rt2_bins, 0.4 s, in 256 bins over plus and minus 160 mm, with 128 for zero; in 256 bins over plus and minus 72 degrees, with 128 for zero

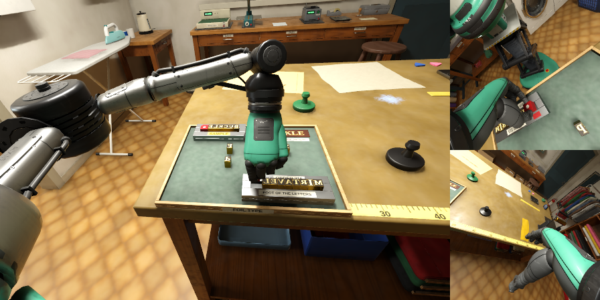R 415 -419 343, 0 0 -100, 100 0 0, 96, tips 15 -12 123, 21 106 124, 4 106 125, -13 107 122, -28 104 102. L 461 142 73, 23 7 -97, 92 32 24, 7, tips 15 -31 124, 16 -61 125, 7 -45 63, -10 -42 56, -22 -42 51. Base. Head 26 31. Camera 150 39 398, 68 38 -63, 43 -90 -7

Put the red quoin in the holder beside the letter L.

0 128 128 128 128 128 128 0 128 128 128 128 128 128 128 128 128 128 128 128 128 128 128 128 127 124 127 129 129 255 128 128 128 128 128 128 128 128 128 128 128 128 128 128 128 128 128 128 128 128
